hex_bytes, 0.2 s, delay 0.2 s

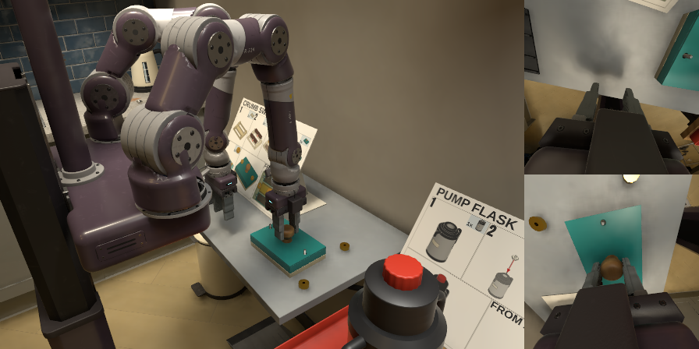R 33 604 845, 0 100 0, -81 0 -58, 39. L -140 601 947, 0 100 0, 58 0 -81, 46. Base. Camera 673, -2 46 89, 100 5 0

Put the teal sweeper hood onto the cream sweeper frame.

7F57F97FF8008008006D7800800800800800800830800800800
